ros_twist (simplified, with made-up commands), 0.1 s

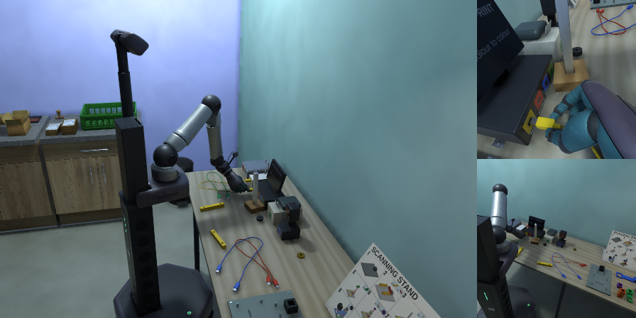R 516 -3 38, 69 -17 -70, -30 -95 -6, 4, tips 14 32 124, 17 57 125, 7 45 63, -10 43 56, -22 41 51. Base. Camera -429 -1578 1096, 44 79 -43, 88 -48 2

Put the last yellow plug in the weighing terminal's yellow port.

twist: {linear: {x: 0.035, y: -0.004, z: 0.002}, angular: {x: 0.00, y: 0.00, z: 0.00}}
gripper: {position: 0.000}
thumb: {thumb_x: 0.000, thumb_y: 0.000, thumb_z: 0.000}
index: {index_x: 0.000, index_y: 0.000, index_z: 0.000}
middle: {middle_x: 0.000, middle_y: 0.000, middle_z: 0.000}
ring: {ring_x: 0.000, ring_y: 0.000, ring_z: 0.000}
little: {little_x: 0.000, little_y: 0.000, little_z: 0.000}
cmd_vel: {linear: {x: 0.000, y: 0.000}, angular: {z: 0.00}}
